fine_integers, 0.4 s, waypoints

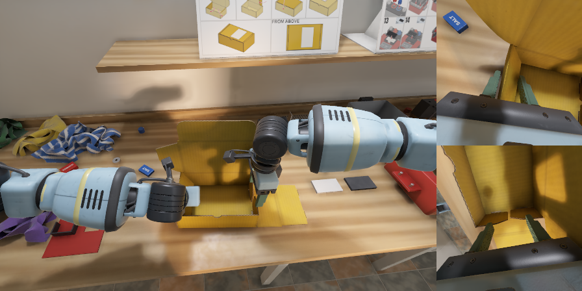R 464 -109 81, 0 1 -100, 100 8 0, 69. L 478 104 42, 57 0 -82, 2 -100 1, 38. Base. Head 0 46. Camera 163 0 571, 70 0 -71, 0 -100 0
46416,-10907,8120,-21245,-23061,-145,6890,47837,10359,4242,29906,349,9426,3834,0,0,0,-9,7953

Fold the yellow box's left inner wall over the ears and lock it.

46421,-11175,6565,-21275,-23053,45,6949,48264,11425,3486,29987,323,9435,3136,-2,6,0,-19,7953
